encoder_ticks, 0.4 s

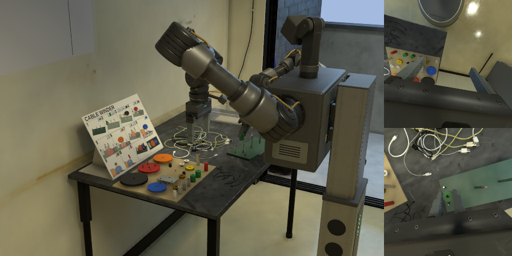R joints 99 67 -119 131 -63 -35 -18, 442 -414 114, 42 -9 -90, -23 -97 -1, 22. L joints 134 27 -111 134 -63 28 -163, 377 173 324, 0 0 -100, 0 100 0, 110. Torso joints 710. Base. Camera -341 1594 925, 44 -83 -34, -89 -46 0
3170,2808,691,3538,1332,1648,1838,22,3571,2352,789,3578,1337,2365,199,110,710,0,0,2048

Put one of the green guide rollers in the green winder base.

3141,2837,689,3524,1367,1631,1793,0,3571,2351,790,3579,1337,2365,201,110,710,0,0,2048
